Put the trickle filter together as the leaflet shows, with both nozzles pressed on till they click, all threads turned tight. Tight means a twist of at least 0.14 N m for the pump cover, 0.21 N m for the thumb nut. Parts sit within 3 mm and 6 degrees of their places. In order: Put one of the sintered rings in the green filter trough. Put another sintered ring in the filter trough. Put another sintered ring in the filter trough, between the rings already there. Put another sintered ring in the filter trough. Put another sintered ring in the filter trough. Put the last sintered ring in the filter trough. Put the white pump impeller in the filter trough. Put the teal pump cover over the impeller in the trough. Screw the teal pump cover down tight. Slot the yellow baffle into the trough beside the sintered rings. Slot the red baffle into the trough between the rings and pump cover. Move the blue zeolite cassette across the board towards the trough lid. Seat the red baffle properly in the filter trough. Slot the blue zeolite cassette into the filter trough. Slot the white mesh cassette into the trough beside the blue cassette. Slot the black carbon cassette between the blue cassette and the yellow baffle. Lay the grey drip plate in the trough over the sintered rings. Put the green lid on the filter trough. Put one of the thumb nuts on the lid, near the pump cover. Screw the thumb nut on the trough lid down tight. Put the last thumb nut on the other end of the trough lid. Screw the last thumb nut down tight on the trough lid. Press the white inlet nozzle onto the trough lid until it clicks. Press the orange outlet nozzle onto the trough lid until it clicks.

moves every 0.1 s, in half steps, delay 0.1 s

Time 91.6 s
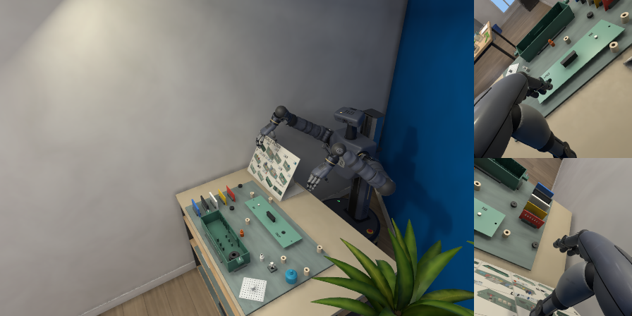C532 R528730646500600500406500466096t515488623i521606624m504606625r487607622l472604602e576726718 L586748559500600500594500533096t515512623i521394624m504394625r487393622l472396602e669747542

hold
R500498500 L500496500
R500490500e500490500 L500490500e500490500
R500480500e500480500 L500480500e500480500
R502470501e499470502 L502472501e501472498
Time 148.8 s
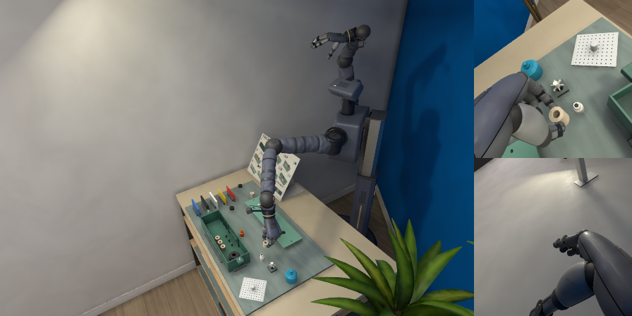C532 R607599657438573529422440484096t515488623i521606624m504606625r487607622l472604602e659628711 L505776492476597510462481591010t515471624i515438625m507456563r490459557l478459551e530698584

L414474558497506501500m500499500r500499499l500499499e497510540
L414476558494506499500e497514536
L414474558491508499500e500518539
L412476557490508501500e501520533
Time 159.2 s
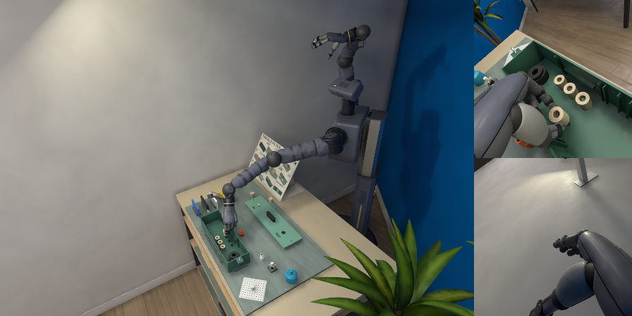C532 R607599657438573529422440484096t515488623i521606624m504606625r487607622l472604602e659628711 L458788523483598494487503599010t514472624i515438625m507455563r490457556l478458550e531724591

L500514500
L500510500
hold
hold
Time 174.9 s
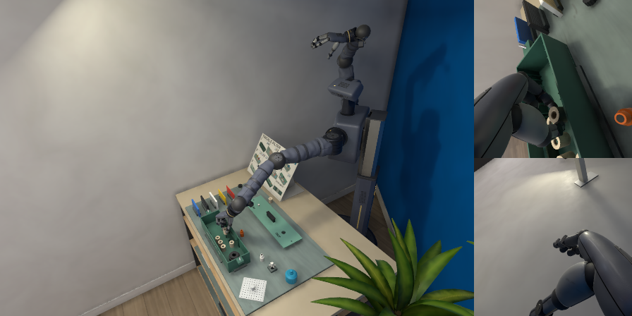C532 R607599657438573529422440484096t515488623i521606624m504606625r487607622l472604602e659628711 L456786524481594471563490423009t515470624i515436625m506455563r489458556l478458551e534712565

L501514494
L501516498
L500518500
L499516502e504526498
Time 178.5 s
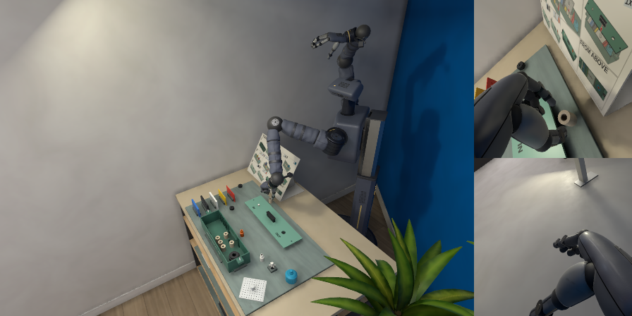C532 R607599657438573529422440484096t515488623i521606624m504606625r487607622l472604602e659628711 L524788590500600500546500411023t515480624i515427625m506457574r490460566l478461560e537683619

L499512502
L499524502502498501500
L501526503
L499524502t501497500i500504500
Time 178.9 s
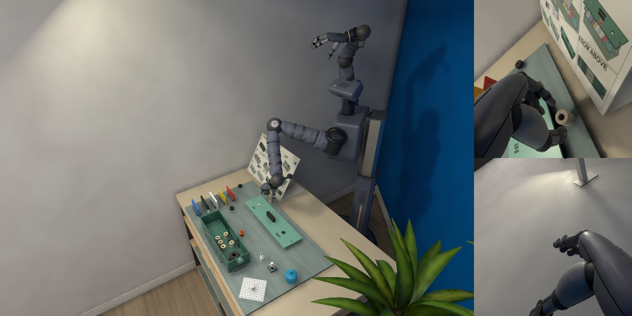C532 R607599657438573529422440484096t515488623i521606624m504606625r487607622l472604602e659628710 L524791590500600501547501412023t515480624i515427625m506457574r490460566l478461560e536686618

L500522500t501496500i500505500
L500520500i500505500
L500510500499502502500t500497500i500505500
L500502500499504502500t500497500i500505500
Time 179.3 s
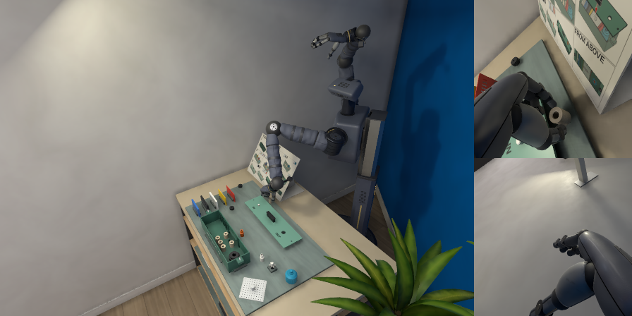C532 R607599657438573529422440484096t515488623i521606624m504606625r487607622l472604602e659628711 L524795590500600501547501411017t515476624i515431625m506457574r490460566l478461560e535689617

L500500500500504500500i500505500
L500500500t500497500i500505500
Lt499497500i500505500
Lt500501500i500501499
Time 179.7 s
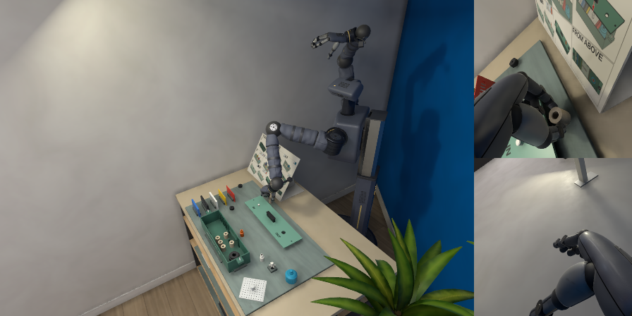C532 R607599657438573529422440484096t515488623i521606624m504606625r487607622l472604602e659628711 L524795590500600501545501410012t515474624i515437626m506457574r490460566l478461560e535690617

L500496500t501496499i501505498m500500499r500500499l501500499
L499476497500498500500t501490498i501510497m500500497r500500497l501500497
L495454492500494500500t501487497i502511497
L480438476500480500500m500500497r500500497l501500497
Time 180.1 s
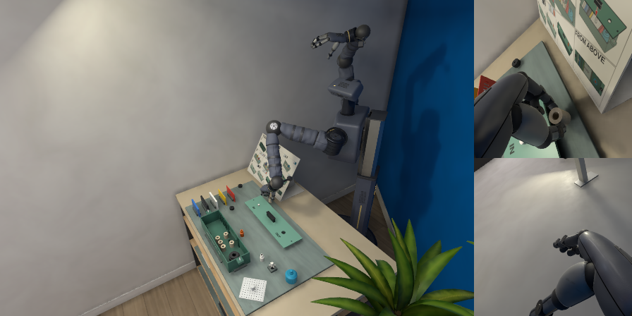C532 R607599657438573529422440484096t515488623i521606624m504606625r487607622l472604602e659628711 L523792589500600501546501411011t515473624i515439625m506456573r490460564l479461558e536688618

L462432454500464500500t501487497i502512497m500500497r500500497l501499497e510448480
L448444436500450500500i501512496m500500497e505454465
L439460428500440500500m500500497r500500497l500500498e502468466
L435472426500434500500m500500497r500499497l500500498e500480472
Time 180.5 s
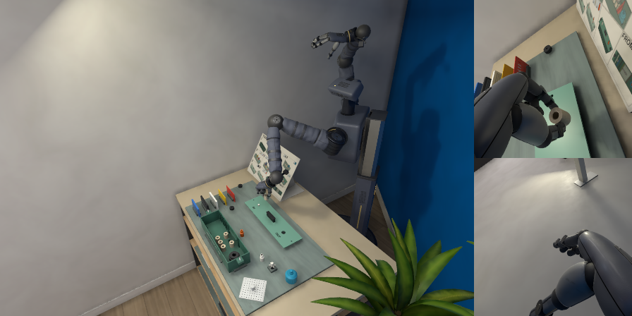C532 R607599657438573529422440484096t515488623i521606624m504606625r487607622l472604602e659628711 L513779577500600501573501432010t515473624i515439625m506456569r490460560l479460554e538677612

L437478429500432500500e501486479
L443482433500432500500m500500497r500499498l500499498e500490488
L446482435498432499500e501494494
L447484437498432499500m500500497r500499498l500499499e503494499
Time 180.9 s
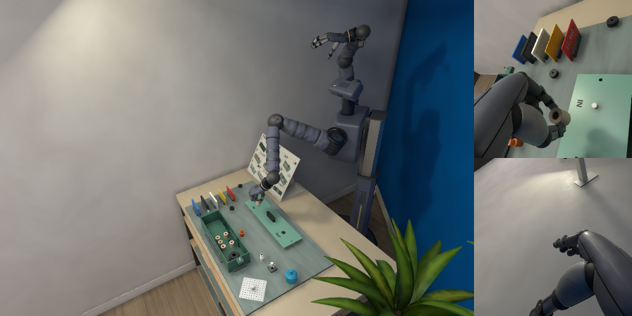C532 R607599657438573529422440484096t515488623i521606624m504606625r487607622l472604602e659628711 L502775564500600501595500470010t515473624i515439625m507456566r490459558l479460552e538675609

L447486437499432502500e502496501
L446484439499432502500e501498498
L446484439498432499500m500499499r499498499l500499499e500496493
L447486437498432499500e500492481
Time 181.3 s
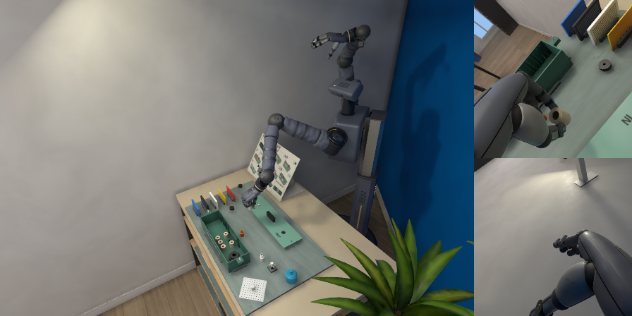C532 R607599657438573529422440484096t515488623i521606624m504606625r487607622l472604602e659628711 L489771549500600501597499525010t515473624i515439625m507456563r490458556l478459551e538673607

L448486438498434499500e500488469
L455488447498444499500
L459486456497454501500
L464488459499458502500e483548520
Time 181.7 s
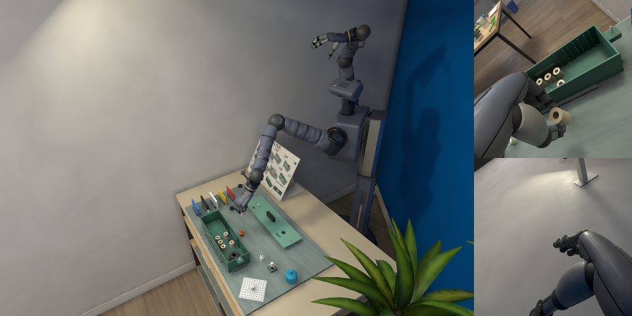C532 R607599657438573529422440484096t515488623i521606624m504606625r487607622l472604602e659628711 L480769538501600501580499560011t515473624i515439625m507455563r490457556l478458551e538671601

L460488457499456502500e471598548
L457492455500452500500e468632541
L453496450500450500500e473638509
L450512444500448500500
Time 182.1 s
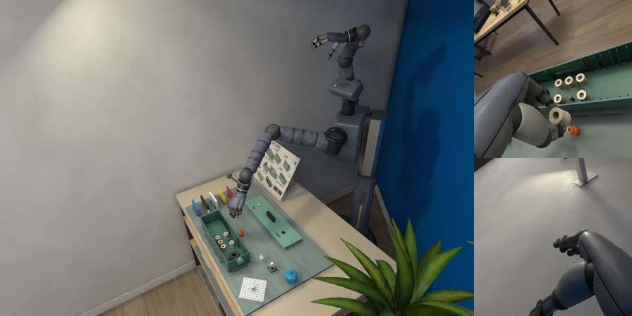C532 R607599658438573529422440484096t515488623i521606624m504606625r487607622l472604602e659628711 L472766529500600501557499582011t515473624i515439625m507455563r490457556l478458551e533689607

L448528438502448501500
L456550445501456503500
L469572463499468502500
L481574481499482502500
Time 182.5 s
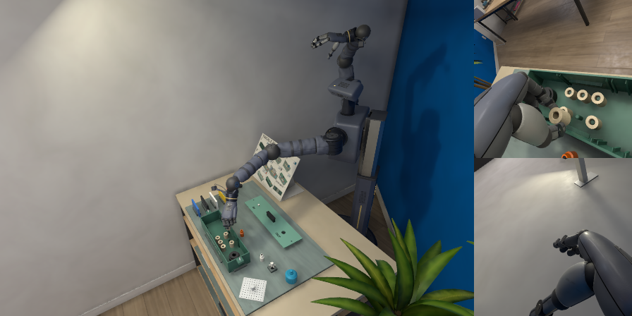C532 R607599657438573529422440484096t515488623i521606624m504606625r487607622l472604602e659628711 L461777516501600501524499597011t515473624i515439625m507455563r490457556l478458551e530717590

L491558495
L496534502
hold
hold
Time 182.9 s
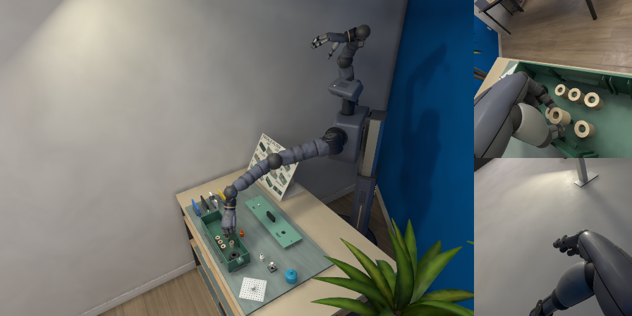C532 R607599657438573529422440484096t515488623i521606624m504606625r487607622l472604602e659628711 L460785515500600500521500598011t515473624i515439625m507455563r490457556l478458551e531723585

hold
L500500500
L504506498501500503500
L507510497
L505514499
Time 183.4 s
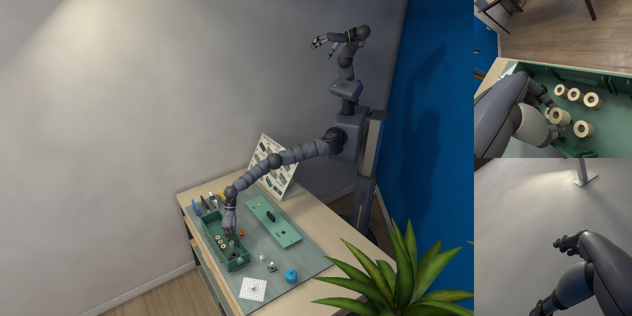C532 R607599657438573529422440484096t515488623i521606624m504606625r487607622l472604602e659628711 L461786515499600501521499598011t515473624i515439625m507455563r490457556l478458551e531723586

L503516499
L500518500
L500518500
L500512500
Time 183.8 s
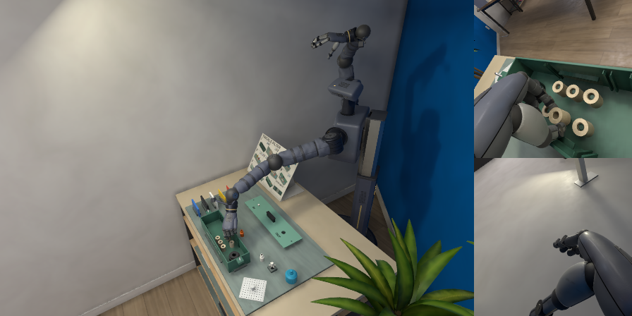C532 R607599657438573529422440484096t515488623i521606624m504606625r487607622l472604602e659628711 L461790515499600501521500598011t515473624i515439625m507455563r490457556l478458551e532726585

hold
hold
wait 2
L500498500t501490498i501508498
Lt500497499i500503499
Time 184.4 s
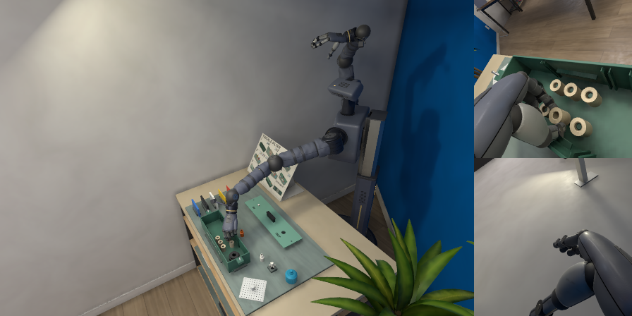C532 R607599657438573529422440484096t515488623i521606624m504606625r487607622l472604602e659628711 L461791515499600501521500598011t515473624i515439625m507455563r490457556l478458551e532726585

Lt500501500i500499500
L500496500t500502500i500498500
L503476499t500503500i500497500e495478511
L506452494502500501500t500503500i500497500e491462515
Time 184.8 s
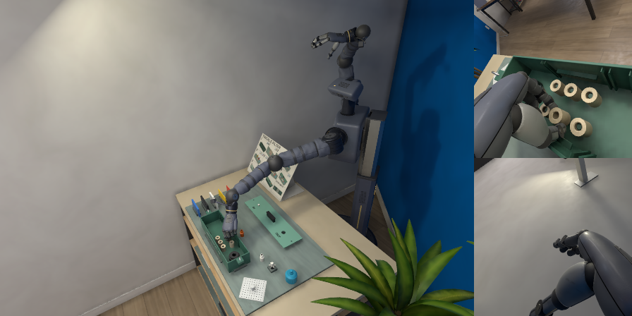C532 R607599657438573529422440484096t515488623i521606624m504606625r487607622l472604602e659628711 L461790515499600501521500598014t515475624i515436625m507455563r490457556l478458551e531724585

L522434483502504501500t500502500i500496500m500500502r500501501l500501501e491450527
L543428463501508503500t500498500i500498500m500501506r500501502e489440526
L566448444501512503500m500502507r500502506l500501504e492436514
L581474432501516503500m500502505r500501504l501503505e496440495
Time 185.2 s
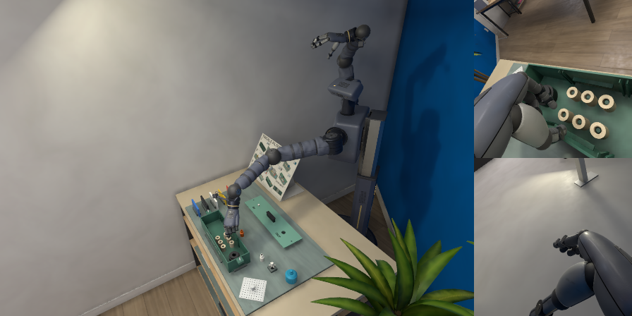C532 R607599657438573529422440484096t515488623i521606624m504606625r487607622l472604602e659628711 L467776509497600502525499597016t515476624i515433625m507456567r490458557l478459552e529712590

L587496426501516503500m500501504l501502506e501438475
L587508426501516503500r500502503
L588512427501516503500m500500502r500502503l500499503
L588512427501518503500m500500502r500501503l501500502
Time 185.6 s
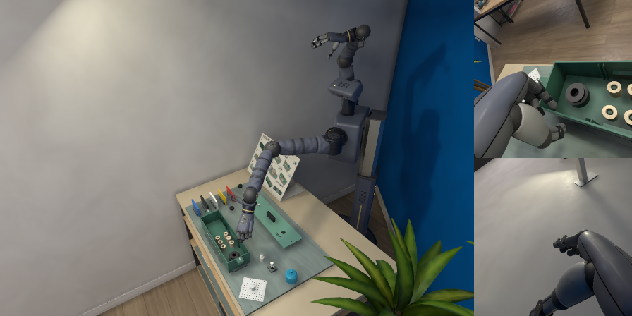C532 R607599657438573529422440484096t515488623i521606624m504606625r487607622l472604602e659628710 L483776496495600503535499594014t515474624i515433625m507458571r490460562l478461558e530702584

L588512427501518503500m499499502
L588514427501518503500r500499501e528470412
L584518431499516502500r500499501e527490416
L575524438499514502500m500499501r500499501e528504423
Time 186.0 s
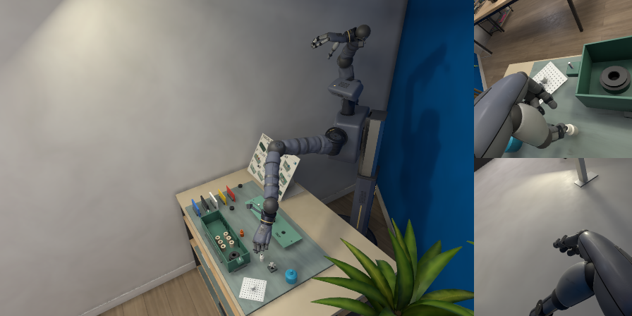C532 R607599657438573529422440484096t515488623i521606624m504606625r487607622l472604602e659628711 L504779479493600505547499588014t515474624i515433625m506457573r490460565l479461560e536693563

L553528455500512500500
L530528474500508500500r500500501
L512516491
hold
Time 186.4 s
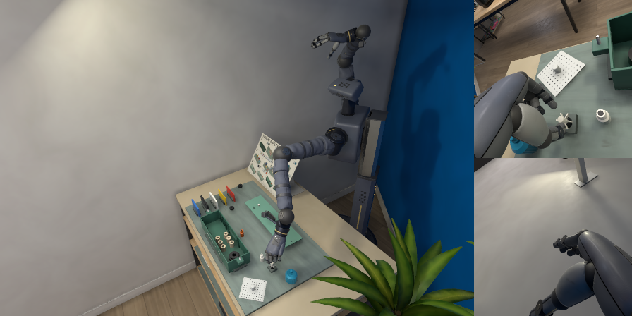C532 R607599657438573529422440484096t515488623i521606624m504606625r487607622l472604602e659628711 L514785470493600505554499584015t515474624i515433625m506456574r490460566l479461560e539696554

hold
L500500500
hold
L501502498
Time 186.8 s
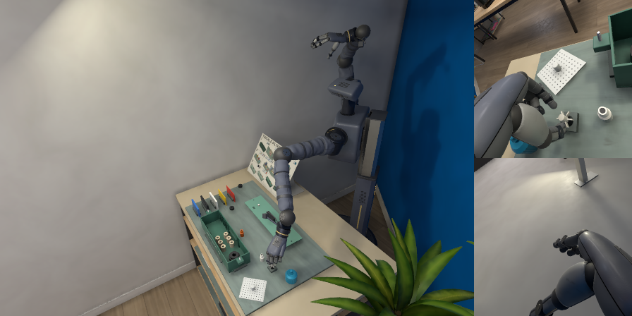C532 R607599657438573529422440484096t515488623i521606624m504606625r487607622l472604602e659628711 L514785470493600505554500584015t515474624i515433625m506456574r490460566l479461560e539696554

L501514498
L499526497499500502500t500496500i500504500
L499530497i500505500
L501528498t500496500i500505500
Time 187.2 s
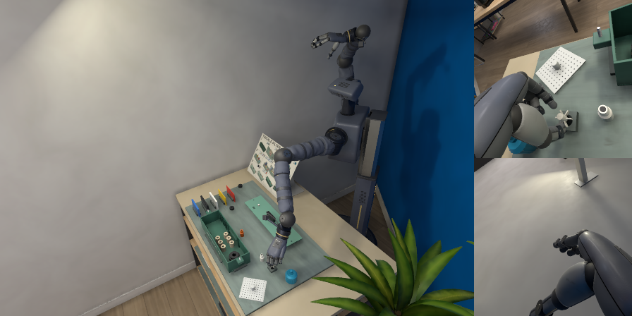C532 R607599657438573529422440484096t515488623i521606624m504606625r487607622l472604602e659628711 L514789470492600505554500584012t515472624i515435626m506456574r490460566l479461560e540698552

L500518500500502500500t500496500i500505500
L499506502500504500500i500505500
Lt500496500i501505500
L500506500t500496500i500502500
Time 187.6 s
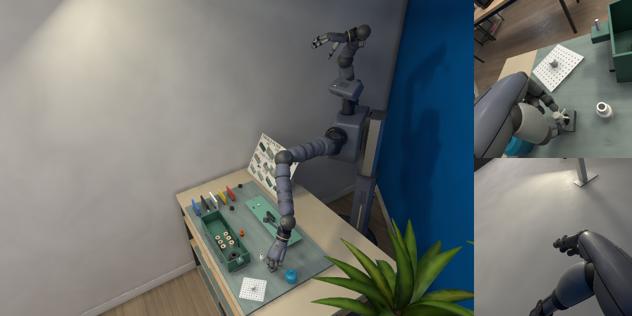C532 R607599658438573529422440484096t515488623i521606624m504606625r487607622l472604602e659628711 L514791470492600505555501584006t515469624i515439626m506456574r490460566l479461560e540699551

Lt500499500i500503499
Lt500494498i501507497m500500499r500500499l500499499
L500504500t501490497i502511496m500500497r500500497l500500497
L502484501t501488496i502513496l501500497
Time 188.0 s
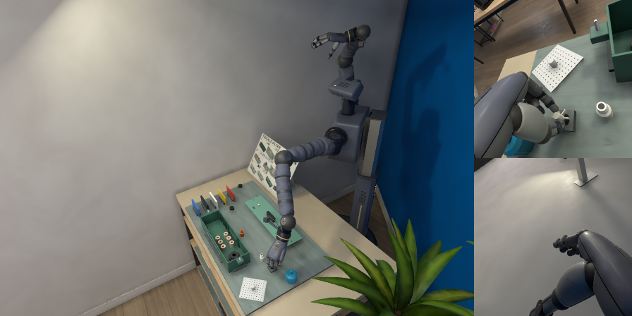C532 R607599658438573529422440484096t515488623i521606624m504606625r487607622l472604602e659628711 L514791470492600505555501584005t515468625i516440626m506456574r490460566l479461559e540699551

L498460503m500500497r500500497l501500497
L480436509m500500497r500500497l501499497
L460422516t501490497i502511496m500500497r500500497e488466535
L434428528t500494498i501507497m500500497r500500497l500500498e487468541
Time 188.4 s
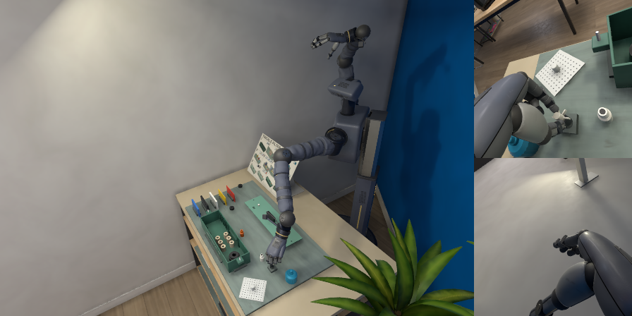C532 R607599657438573529422440484096t515488623i521606624m504606625r487607622l472604602e659628711 L513784470492600505555500584005t515469624i516441626m506456570r490460562l479461556e539696555

L414444534t500495499i501506498m500500497r500499498l500499498
L401462536500498500500m500500497
L397474538r500498500l500499500
L394482541500498500500
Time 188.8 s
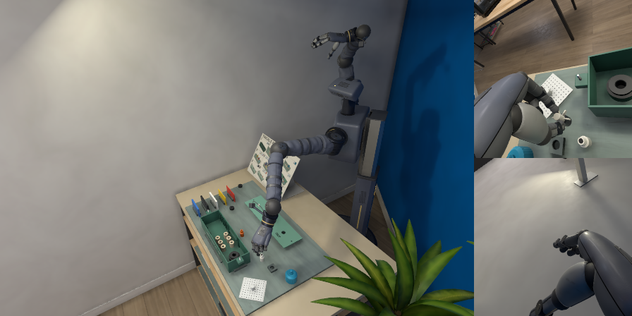C532 R607599657438573529422440484096t515488623i521606624m504606625r487607622l472604602e659628711 L496771477492600505555500584006t515470625i516441625m506456567r490460559l479459553e535693563

L396492540
L410520537
L427546528
L456554515t501493498i501506498m500500501e505550484
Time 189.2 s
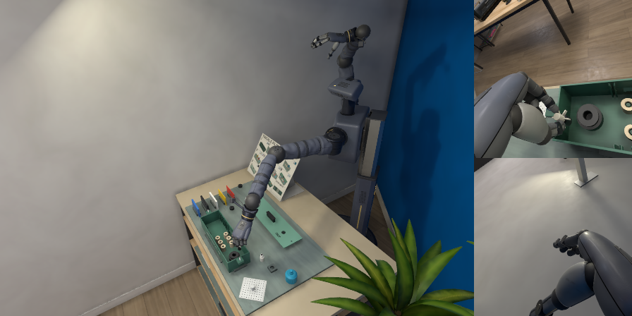C532 R607599657438573529422440484096t515488623i521606624m504606625r487607622l472604602e659628711 L474771485493600505554500584006t515470625i516441625m506456566r490458559l479459553e533703568

L484546504
L497524501t501492498i501507498
Lt501494499i501506499
L502498501
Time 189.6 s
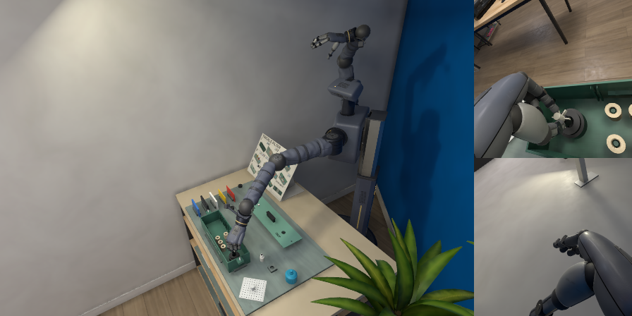C532 R607599657438573529422440484096t515488623i521606624m504606625r487607622l472604602e659628710 L468780487493600505554500584006t515469625i516441625m506456567r490458559l479459554e534712566

L502500501500498500500i501506498
hold
hold
L500504496497500498500
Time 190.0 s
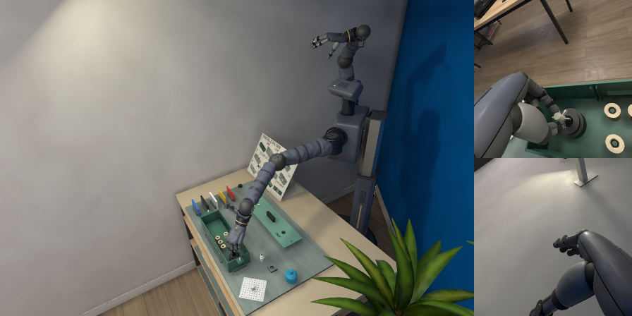C532 R607599657438573529422440484096t515488623i521606624m504606625r487607622l472604602e659628710 L468780487492600505553500585006t515469625i516441626m506456567r490458559l479459554e533712566

L500508493492500498500
L500512496
L500516500
L499520502
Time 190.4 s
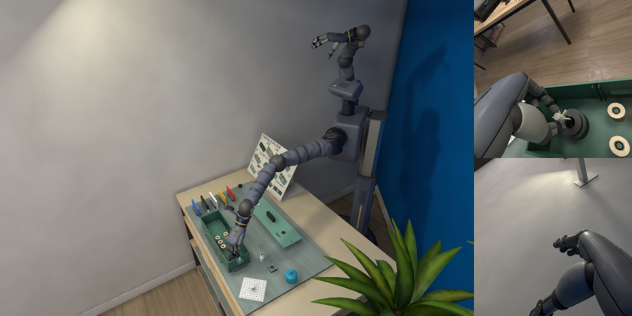C532 R607599657438573529422440484096t515488623i521606624m504606625r487607622l472604602e659628710 L468782486493600501553503585006t515470625i516442625m506456567r490458559l479459554e534715566

L500528500t500492498i501506498
L501536498t500491497i501507498m500500499r499500499
L500534496t500490497i501509498m500500498r499499498l500500499
L499516497t500494498i500505498
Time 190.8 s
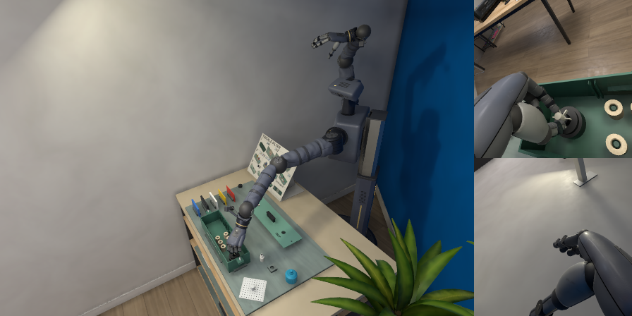C532 R607599658438573528422440484096t515488623i521606624m504606625r487607622l472604602e659628711 L468786487493600501553503585006t515469625i516442625m506456567r490458559l479459553e534718565

Lt501493498i500502499
Lt501492498i500503499
L500502500t501494499
Lt500497499i500502499
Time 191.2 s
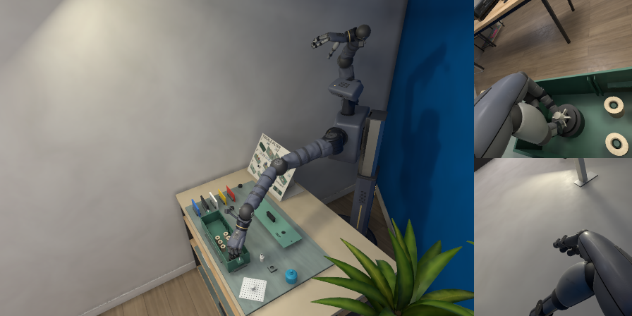C532 R607599658438573529422440484096t515488623i521606624m504606625r487607622l472604602e659628710 L468788486493600501553502585004t515469624i516444625m506456565r490457558l478459553e535719564

L500500500t500499500i500501500
Lt500501500i500499500
Lt500502500i500497500
hold
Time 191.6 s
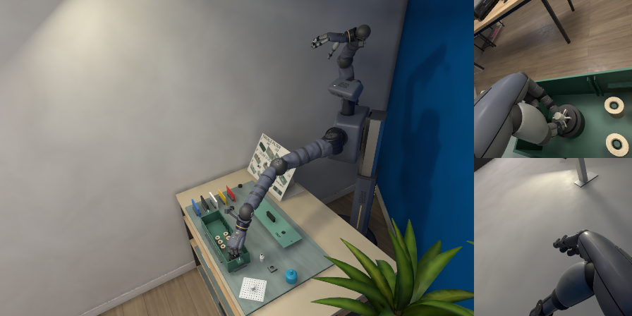C532 R607599657438573529422440484096t515488623i521606624m504606625r487607622l472604602e659628710 L468788486493600501553502585005t515470625i516444625m506456565r490457558l478459553e535719564

L500488500t500501500
L503470499
L508452498t500499500i499497501m500500502r500500502l500500502
L519442493502498501500t501502500i499493501m500499504l500500503e493448512
